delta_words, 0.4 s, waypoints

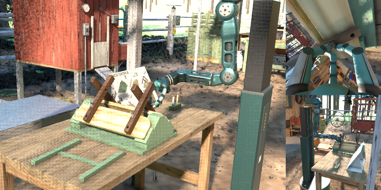R 79 487 1747, -39 71 -59, 92 36 -17, 22, tips 0 -19 152, 17 10 152, -18 10 152. Base. Camera 641, 1 25 97, 100 -4 0

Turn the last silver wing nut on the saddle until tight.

R right 4 up 10 away 15 tipaway 10 ccw 19 tipleft 15 open 1t500498501i500500501m500500500 B500500500
